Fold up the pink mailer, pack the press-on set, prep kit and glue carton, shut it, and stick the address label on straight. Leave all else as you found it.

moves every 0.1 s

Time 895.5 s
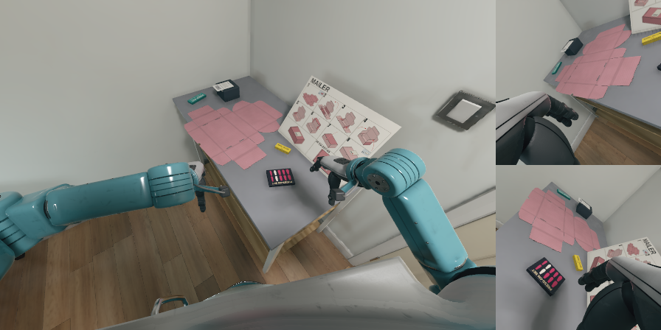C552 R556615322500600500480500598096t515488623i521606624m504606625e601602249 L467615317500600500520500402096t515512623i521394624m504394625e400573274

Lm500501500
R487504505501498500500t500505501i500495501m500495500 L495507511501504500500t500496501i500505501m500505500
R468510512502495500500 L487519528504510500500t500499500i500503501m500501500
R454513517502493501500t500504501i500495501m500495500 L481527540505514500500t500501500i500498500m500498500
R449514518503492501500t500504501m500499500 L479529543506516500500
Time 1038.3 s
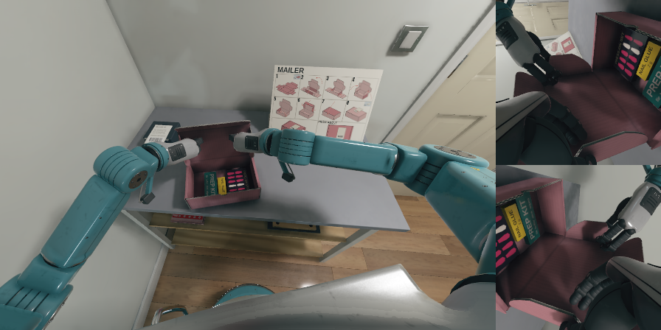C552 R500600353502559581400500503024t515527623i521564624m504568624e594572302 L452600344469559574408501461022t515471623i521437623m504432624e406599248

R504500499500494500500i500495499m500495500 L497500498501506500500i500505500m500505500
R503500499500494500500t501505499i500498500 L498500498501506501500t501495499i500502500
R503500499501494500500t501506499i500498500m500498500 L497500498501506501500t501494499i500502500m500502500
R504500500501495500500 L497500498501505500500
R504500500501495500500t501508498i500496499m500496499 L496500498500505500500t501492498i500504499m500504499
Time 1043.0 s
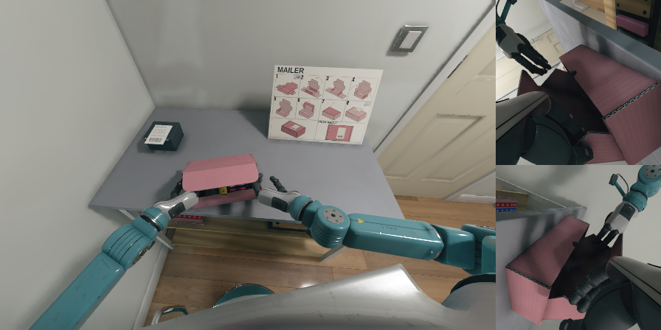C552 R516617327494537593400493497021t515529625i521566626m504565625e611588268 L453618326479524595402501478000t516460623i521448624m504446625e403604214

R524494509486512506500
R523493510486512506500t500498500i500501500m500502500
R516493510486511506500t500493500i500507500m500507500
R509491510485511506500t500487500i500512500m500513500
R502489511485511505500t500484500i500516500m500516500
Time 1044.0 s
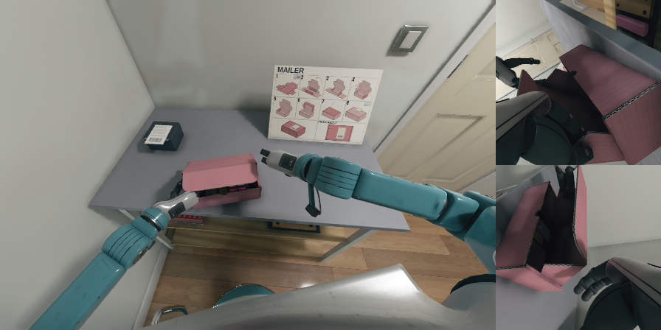C552 R524608336514581557411485543063t515507625i521586626m504586625e610581281 L453618326479524595402501478000t516460623i521448624m504446625e403604214

R498489511485511506500e488495519
R498489511485510505500
R498489511485510505500
R499489511485511505500
R499489511485511506500
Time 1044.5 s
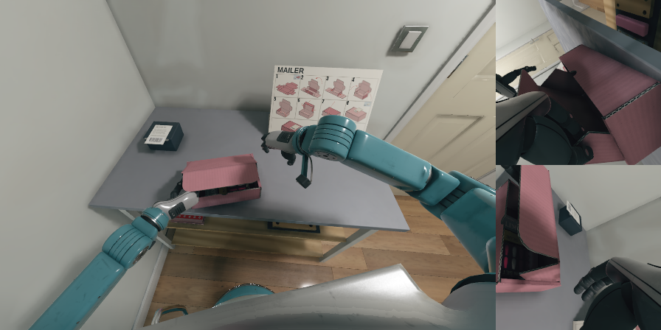C552 R523603341514594530423492563064t515507625i521586626m504586625e603579290 L453618326479524595402501478000t516460623i521448624m504446625e403604214

R498489510485511506500
R495491508486511506500 Li499510495m500501500
R491492505487511507500
R485494500489511509500
R479496495490512511500
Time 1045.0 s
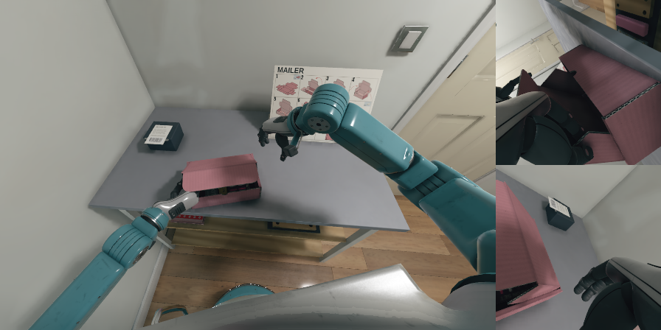C552 R518599342504600504438499578064t515507625i521586626m504586625e594579296 L453618326479524595402501478000t516460623i520448624m504446625e403604214

R475497492491512512500
R473497490492512512500
R473498490492512512500
R473498489492512512500
R473498489492513512500
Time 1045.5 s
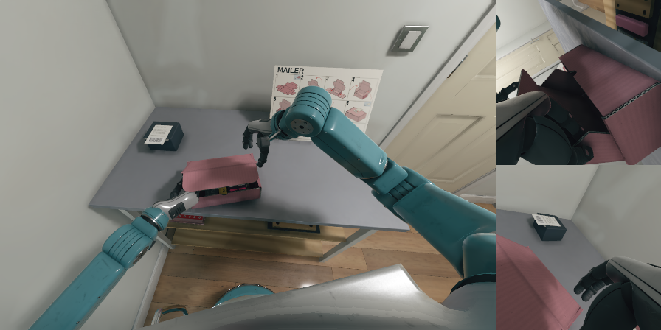C552 R503597336481598490457501590064t515507625i521586626m504586625e584586297 L453618326479524595402501478000t516460623i520448624m504446625e403604214

R472498489492513512500
R472498489492512512500
R473499489492512512500
R473500489492512512500
R474503489492511511500
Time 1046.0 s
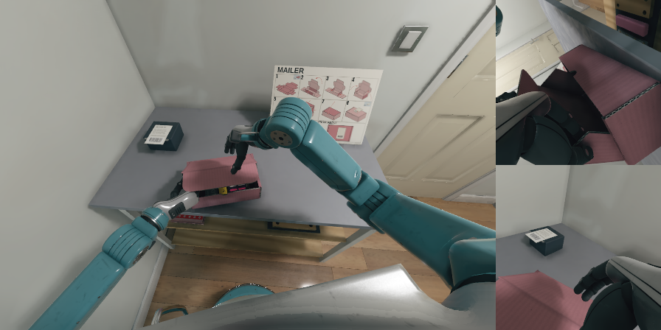C552 R487596330457589483477508597064t515507625i521586626m504586625e572593294 L453618326479524595402501478000t516460623i520448624m504446625e403604214

R483512493494508508500
R493521497496504503500
R499517500
R499507500
R500501500
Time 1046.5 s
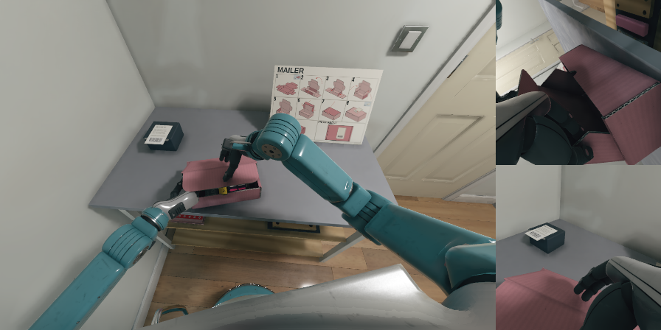C552 R484603328452586481482512598064t515507625i521586626m504586625e569597290 L453618326479524595402501478000t516460623i520448624m504446625e403604214

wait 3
Lt504490497i500508497m500501500
Lt502496499i500503499m500501500
Lt500501500i500499500m500499500
Lt500501500
Lt500502500i500498500m500498500
Lt500502500i500498500m500497500
Lt500505500i500495500m500493500
Lt500507501i500492501m500492500
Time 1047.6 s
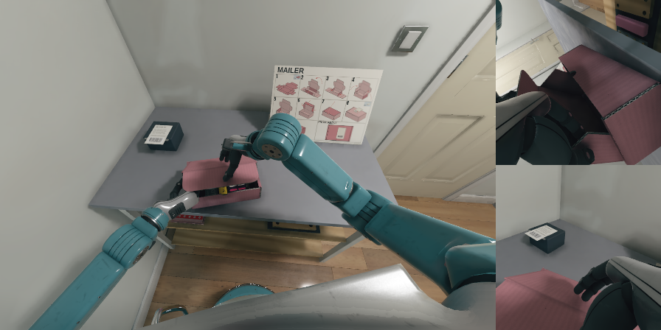C552 R484602328453586481482512598064t515507625i521586626m504586625e569597290 L453618326479524595402501478007t516464623i521444624m504441625e403604214

Lt500506501i500492501
Lt500504501m500496500
Li500497500
Lt500502500
hold
hold
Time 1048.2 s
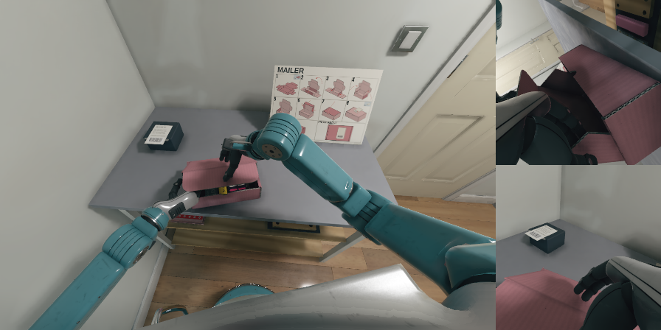C552 R484602328453586481482512598063t515507625i521586626m504586625e569597290 L453618326479524595402501478022t515472624i521435625m504434625e403604214

Rt499500499 L500500498
L502500486
L504500473499499500500
L497498472496496497500
L487496481493492493500
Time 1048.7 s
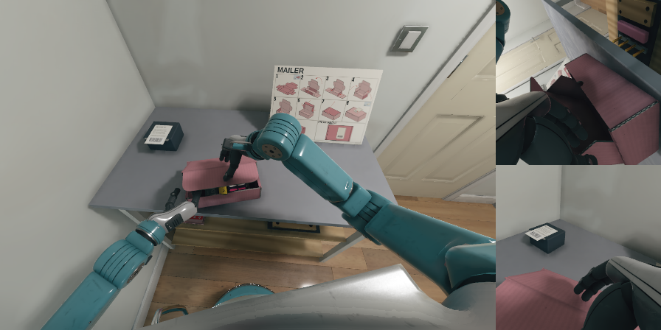C552 R484602328452586481482512598063t515507624i521586626m504586625e569597290 L452617317476529593403503474022t515472624i521435625m504434625e405604205

Rt500500501 L478495491490490490500e505499484
L475495497489489489500
L474494501489489489500
L474494503488490490500t500502500i500497500m500498500
L478494508486493492500t500508500i500492500m500492500
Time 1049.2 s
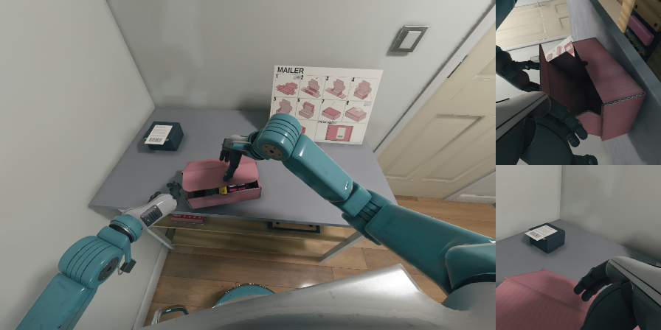C552 R484602328453586481482512598063t515507625i521586626m504586625e569597290 L438616315468552579411513456025t515473624i521433625m504433625e405603202

L482494513484495493500t500513500i500487500m500487500
L486494517482498494500t500516500i500484500m500484500
Rt501500500 L488494519481499495500t500517500i500484500m500484500
L489494520481500495500
L489494520482500495500
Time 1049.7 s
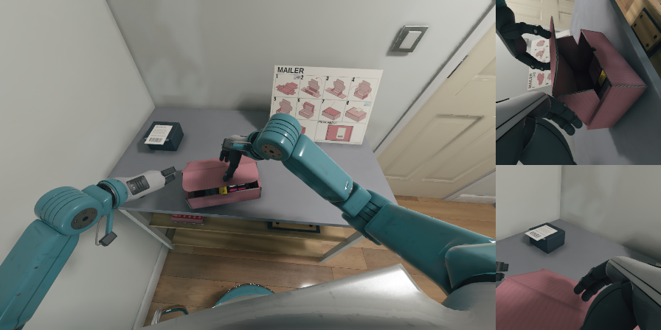C552 R484603328453586481482512598064t516507625i521586626m504586625e569597290 L432613324472578557414506450068t515495625i521412625m504412625e396599223

L490494522482501495500
Rt500500499 L493495524482501494500i500498500m500499500
L500496530482502493500t500506500i500493500m500493500
L507496537483503493500t500512500i500488500m500488500
Rt499500500 L515497545484505493500t500513499m500487500
